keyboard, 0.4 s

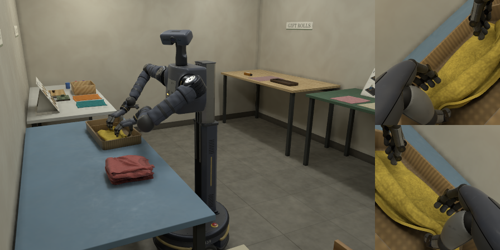R -500 677 2130, -18 95 -24, -65 -30 -70, 51, tips 15 14 124, 21 80 125, 4 79 125, -12 79 122, -28 82 109. L -420 677 1979, -30 95 -2, 94 30 15, 51, tips 15 -14 124, 21 -80 125, 4 -80 125, -12 -80 121, -27 -82 110. Base. Camera 724, 0 30 96, 100 1 0

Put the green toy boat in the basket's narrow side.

R> d3 r6 w1 x1 L> d3 r5 w1 x1
